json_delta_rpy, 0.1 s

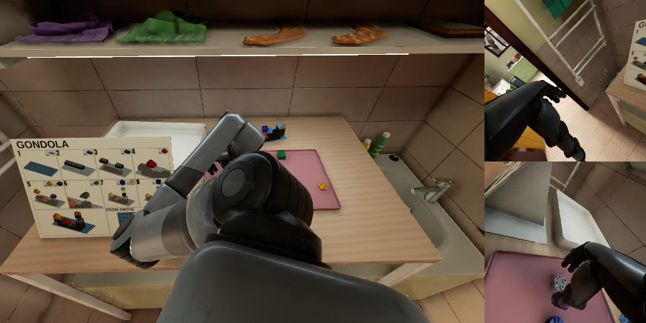R 274 -525 53, 0 0 -100, 96 -29 0, 54, tips 17 11 124, 27 82 124, 6 81 125, -13 40 67. L 552 87 349, 0 0 -100, -100 0 0, 96, tips 17 13 122, 29 -106 123, 6 -107 125, -18 -107 121. Base. Head -75 45. Camera 72 -79 595, 19 -69 -70, -96 -27 0

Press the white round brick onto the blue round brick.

{"right": {"position": {"x": 0.4, "y": -1.3, "z": -6.7}, "grip": 0.46, "index": {"index_x": -0.1, "index_y": -1.1, "index_z": 0.0}, "middle": {"middle_x": 0.0, "middle_y": -1.0, "middle_z": 0.0}}}
